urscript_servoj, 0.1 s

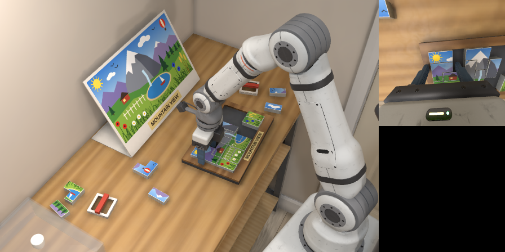R joints 2 24 124 0 32 -16, 486 -15 36, 0 0 -100, 24 -97 0, 67. Torso joints 493. Base. Camera -88 724 1136, 45 -52 -73, -75 -66 0
servoj([0.0342, 0.4201, 2.1628, -0.0003, 0.5560, -0.2811])
rq_move(101)
set_torso([0.493])
set_base([0.000, 0.000, 0.0000])

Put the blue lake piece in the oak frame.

servoj([0.0341, 0.4141, 2.1616, -0.0003, 0.5630, -0.2810])
set_base([0.000, 0.000, -0.0001])
